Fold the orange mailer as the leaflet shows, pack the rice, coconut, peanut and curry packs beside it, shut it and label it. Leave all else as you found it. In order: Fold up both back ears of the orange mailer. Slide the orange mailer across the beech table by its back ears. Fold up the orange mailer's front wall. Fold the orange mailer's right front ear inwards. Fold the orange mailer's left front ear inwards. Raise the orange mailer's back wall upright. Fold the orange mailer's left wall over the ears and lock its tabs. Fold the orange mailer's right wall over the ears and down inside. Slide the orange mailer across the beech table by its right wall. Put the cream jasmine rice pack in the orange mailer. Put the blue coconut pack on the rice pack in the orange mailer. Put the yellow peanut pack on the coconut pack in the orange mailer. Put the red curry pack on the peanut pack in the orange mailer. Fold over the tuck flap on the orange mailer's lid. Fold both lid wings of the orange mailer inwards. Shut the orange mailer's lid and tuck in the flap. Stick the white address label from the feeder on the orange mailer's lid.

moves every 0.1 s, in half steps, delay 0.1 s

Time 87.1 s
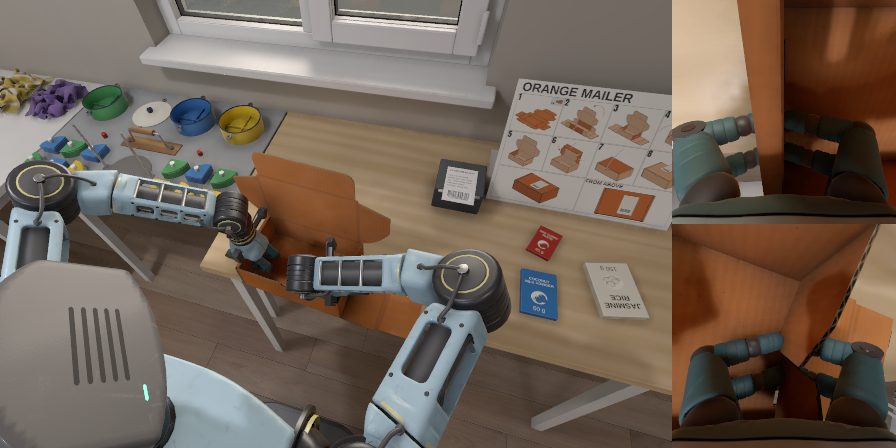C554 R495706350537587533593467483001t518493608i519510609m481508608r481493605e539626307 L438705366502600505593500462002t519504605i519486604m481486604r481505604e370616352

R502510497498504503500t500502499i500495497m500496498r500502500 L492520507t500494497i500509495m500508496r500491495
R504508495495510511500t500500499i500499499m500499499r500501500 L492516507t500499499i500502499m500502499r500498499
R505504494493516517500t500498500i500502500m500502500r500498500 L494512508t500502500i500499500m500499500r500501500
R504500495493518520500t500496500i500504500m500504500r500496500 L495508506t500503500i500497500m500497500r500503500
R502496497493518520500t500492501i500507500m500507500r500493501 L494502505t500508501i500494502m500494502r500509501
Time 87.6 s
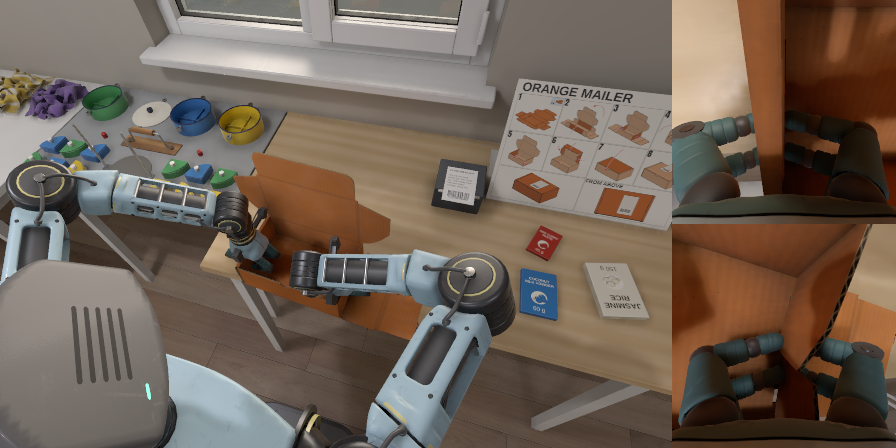C554 R496706350533590529594472479001t518492608i519510609m481509608r481493605e541627306 L438705367501600504592500462004t519506604i519485604m481485604r481506604e370617352

R502492497493518520500t500482503i500517502m500518503r500480506 L496496502t500519506i500478515m500478516r500522507
R502482494493518520500t500475511i500525511m500527513r500470516 L497488498t500534518i500470526m500469527r500538522e501490498
R503472492495516521500m500522512r500477512 L499486494t500529522i500478522m500477523r500530523
R502450494499512522500t500487508m500514508r500478511 L500488497t500517516i500491512m500490512r500518516
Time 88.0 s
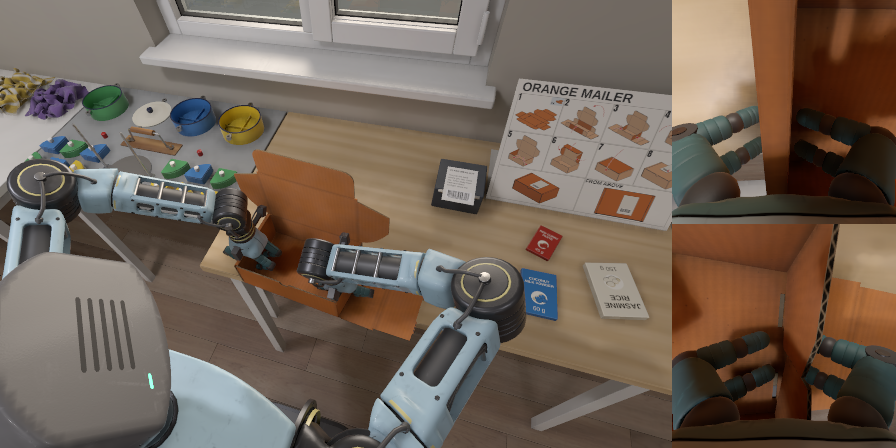C554 R496704349524595521594483469041t519471615i519528615m481529615r481477612e546627301 L437704368502600504593500462052t519531618i519463623m481463623r481531618e369615351

R501430498504510522500r500479507 L500492500i500498503m500496503r500506507
R501412498506508522500r500493503 L500496500t500501503r500505504
R506410492505506524500t500499500r500501500 L502498497499500502500r500505503
R523428475505500534500 L505498494r500505502
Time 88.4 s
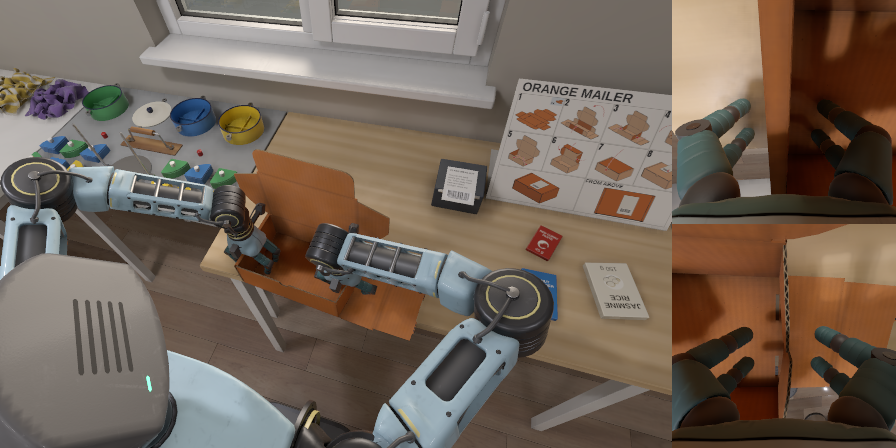C554 R496692349512597522593496464059t519462620i519538620m481538620r481458621e552623294 L437702368502600503593499462068t519542629i519458629m481457629r481541629e369615351

R542452456501496546500 L506500495t500501500r500505501
R557468442502492556500 L506500495
R563478437502490558500 L506500495499498502500
R569492432503492557500 L505500494
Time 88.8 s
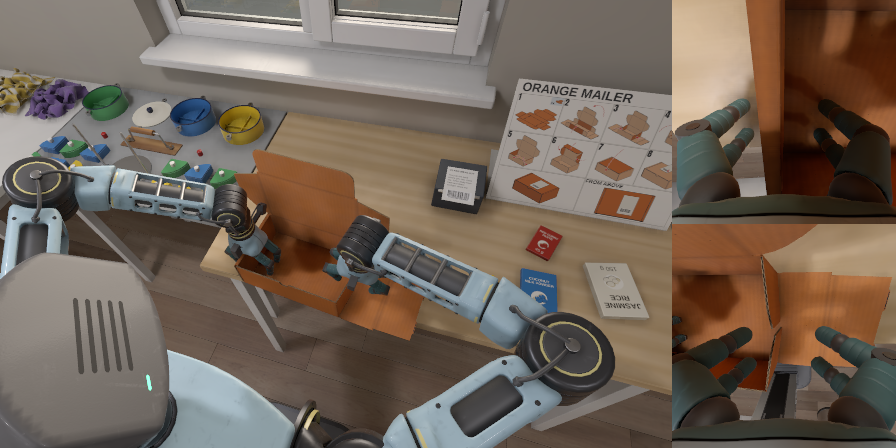C554 R502684342486596523592522466059t519462620i519538620m481538620r481461620e565626271 L438702367501600502592500462069t519543629i519457629m481457629r481544630e370615351

R575510428504494555500 L504500495
R580524424506496554500 L504498495
R585534421507496552500 L505498496499500502500r500500499
R586538419506498549500 L505498496r500498499
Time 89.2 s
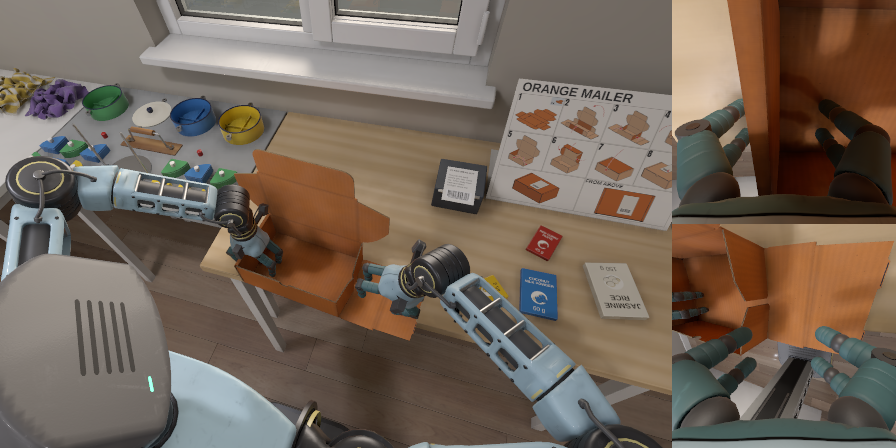C554 R514685330455586525581551471059t519462620i519538620m481538620r481462620e567632242 L439702366501600502593500463069t519543629i519457629m481457629r481546630e371615352

R583538424506498546500 L505498496
R559528446504500532500 L504498495
L502500497498500499500r500499500
R507506490501500506500 L501502498
